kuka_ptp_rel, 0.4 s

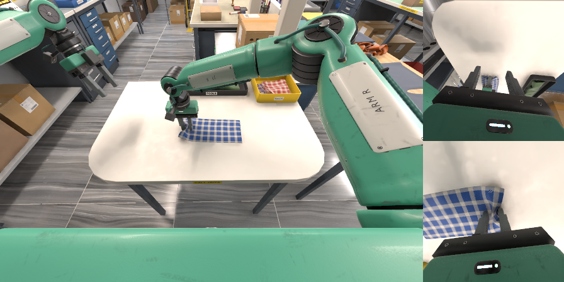R joints 104 -2 -115 80 -71 71 77, 572 104 13, 0 -5 -100, 4 100 -5, 23. L joints 105 58 -97 82 120 -93 108, 615 368 169, -13 -37 -92, 98 -16 -7, 59. Torso joints 526. Base. Head 0 52. Camera 130 3 490, 61 0 -79, 0 -100 0

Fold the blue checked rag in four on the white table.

R: PTP_REL {A1 0.07, A2 0.48, A3 -0.03, A4 0.49, A5 -0.08, A6 -0.21, A7 0.12}
R: GRIP(18.2)
